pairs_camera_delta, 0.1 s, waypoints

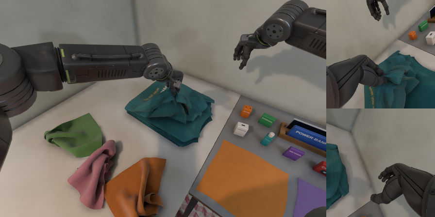R 284 -175 561, 0 63 78, 2 -78 63, 44, tips 13 11 105, 18 67 105, 3 68 105, -11 68 102, -23 69 92. L 47 -65 564, 6 64 77, -59 64 -49, 2, tips 13 -31 105, 18 -44 106, 3 -47 104, -11 -41 103, -23 -41 92. Base. Head -12 46. Camera 1344, 0 -69 -72

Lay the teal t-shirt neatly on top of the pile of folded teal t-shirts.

R: position x=+1 y=+0 z=+0 grip=+1 thumb thumb_x=+0 thumb_y=-1 thumb_z=-1 index index_x=+0 index_y=+0 index_z=+0 middle middle_x=+0 middle_y=+0 middle_z=+0 ring ring_x=+0 ring_y=+0 ring_z=+0 little little_x=+0 little_y=-1 little_z=+0 | L: position x=+5 y=+32 z=-3 rotation rx=-0.1 ry=-0.9 rz=-0.3 grip=-2 thumb thumb_x=+4 thumb_y=-34 thumb_z=-18 index index_x=-2 index_y=+19 index_z=-9 middle middle_x=+1 middle_y=+7 middle_z=-3 ring ring_x=+0 ring_y=+2 ring_z=-1 little little_x=+0 little_y=+0 little_z=+0 | base forward=+0 left=+0 turn_left=+0.0 | head pan=+0.4 tilt=+0.2
